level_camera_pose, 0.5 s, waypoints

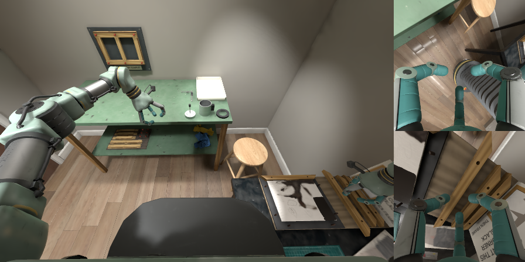R 682 631 210, 0 100 0, 100 0 2, 42, tips 0 -29 147, 25 14 146, -25 15 147. L -202 474 523, 42 91 0, 91 -42 0, 46, tips 0 31 133, 27 -16 133, -27 -15 133. Base. Head 0 47. Camera 1449, 0 74 68, 100 0 0
R670658302500600500600500502042t500500500i500500500m500500500 L449619381542591500591458500046t500500500i500500500m500500500 B500500500 E500500

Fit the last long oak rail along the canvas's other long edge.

R670664301500600500600500502041m500501500 Lm501500500
